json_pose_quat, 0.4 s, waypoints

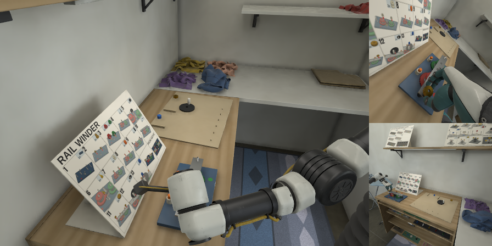R 596 -255 82, 1 0 -100, -28 -96 0, 25, tips 14 27 124, 24 67 126, 6 66 125, -10 43 56, -22 42 51. Base. Camera 684 162 642, -18 -82 -54, -98 21 0
{"arm": {"position": [0.596, -0.255, 0.082], "rotation": [0.001, -0.990, 0.143, -0.005], "gripper": 0.025, "thumb": [0.014, 0.027, 0.124], "index": [0.024, 0.067, 0.126], "middle": [0.006, 0.066, 0.125], "ring": [-0.010, 0.043, 0.056], "little": [-0.022, 0.042, 0.051]}, "base": [0.000, 0.000, 0.000]}

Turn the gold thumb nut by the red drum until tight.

{"arm": {"position": [0.595, -0.256, 0.082], "rotation": [0.002, -0.986, -0.165, -0.002], "gripper": 0.035, "thumb": [0.015, 0.022, 0.124], "index": [0.024, 0.071, 0.126], "middle": [0.006, 0.072, 0.125], "ring": [-0.010, 0.041, 0.062], "little": [-0.021, 0.040, 0.056]}}
